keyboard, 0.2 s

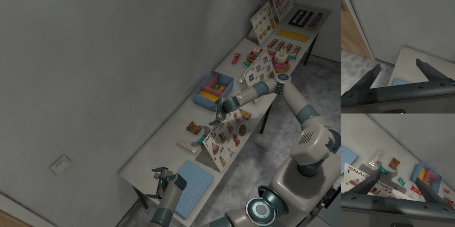R 152 1217 999, -31 84 45, 26 -38 89, 128. L -239 1265 568, -62 71 34, 23 -25 94, 128. Base. Camera 1560, -8 76 64, 99 10 0

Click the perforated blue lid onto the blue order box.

R> a14 r4 s27 q3 l3 L> d5 f16 s7 i1 q3 l3
